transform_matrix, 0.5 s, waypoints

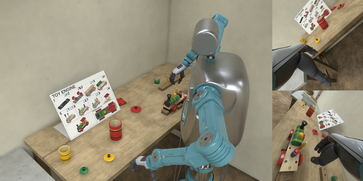R 224 -452 143, 5 3 -100, 85 53 6, 26, tips 15 27 124, 21 67 125, 4 67 125. L 286 375 108, 1 0 -100, -89 45 -1, 96, tips 15 12 123, 21 -106 124, 4 -106 125. Base. Camera 119 1194 1092, 20 -82 -53, -97 -23 -1
right matrix: -0.529 0.847 0.050 0.224 0.848 0.528 0.032 -0.452 0.001 0.059 -0.998 0.143; gripper: 0.026; thumb: 0.015 0.027 0.124; index: 0.021 0.067 0.125; middle: 0.004 0.067 0.125
left matrix: -0.452 -0.892 0.005 0.286 -0.892 0.452 -0.002 0.375 -0.001 -0.006 -1.000 0.108; gripper: 0.096; thumb: 0.015 0.012 0.123; index: 0.021 -0.106 0.124; middle: 0.004 -0.106 0.125
base: 0.000 0.000 0.000

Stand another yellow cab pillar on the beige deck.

right matrix: -0.485 0.874 0.001 0.308 0.874 0.485 0.003 -0.625 0.002 0.002 -1.000 0.125; thumb: 0.015 0.027 0.125; index: 0.021 0.067 0.126; middle: 0.004 0.068 0.125
left matrix: -0.452 -0.892 0.005 0.285 -0.892 0.452 -0.002 0.375 -0.001 -0.006 -1.000 0.108
